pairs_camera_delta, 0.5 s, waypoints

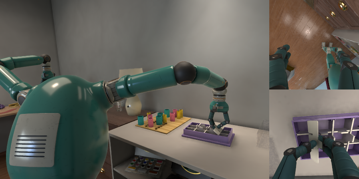R 453 203 854, 5 99 15, -77 -6 64, 0, tips 0 -2 138, 12 13 148, -12 13 148. L -635 9 1182, 7 99 12, 98 -5 -18, 126, tips 0 75 145, 12 -74 147, -12 -74 147. Base. Camera 404, -7 -99 -12

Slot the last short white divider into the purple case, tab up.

R: position x=+0 y=+20 z=+3 rotation rx=+0.2 ry=-0.3 rz=+1.1 thumb thumb_x=+0 thumb_y=+14 thumb_z=-6 index index_x=+0 index_y=-24 index_z=-12 middle middle_x=+0 middle_y=-24 middle_z=-11 | L: position x=+3 y=-1 z=+1 rotation rx=+0.0 ry=+0.0 rz=+0.2 | base forward=+0 left=+0 turn_left=+0.0
